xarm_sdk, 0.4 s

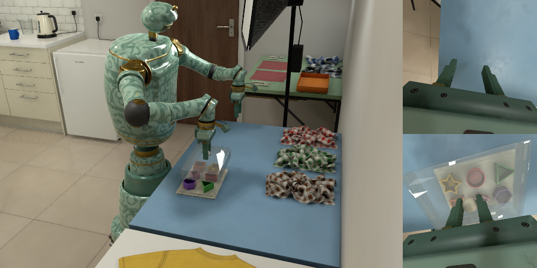R 394 -296 898, -1 0 -100, -2 -100 0, 27. L 428 230 870, 1 0 -100, -6 -100 0, 52. Base. Camera 737 -1626 1638, -24 87 -43, 97 25 -2
right.set_servo_cartesian([393.7, -296.0, 898.4, -179.8, 0.4, -1.3])
right.set_gripper_position(205)
left.set_servo_cartesian([427.5, 230.2, 870.4, 179.9, -0.6, -3.4])
left.set_gripper_position(400)
base.move(0.0, 0.0, 0.0)

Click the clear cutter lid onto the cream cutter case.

right.set_servo_cartesian([380.2, -318.9, 888.0, -180.0, 0.6, -1.4])
right.set_gripper_position(58)
left.set_servo_cartesian([427.7, 230.9, 870.2, 179.9, -0.6, -3.4])
base.move(0.0, 0.1, 0.0)
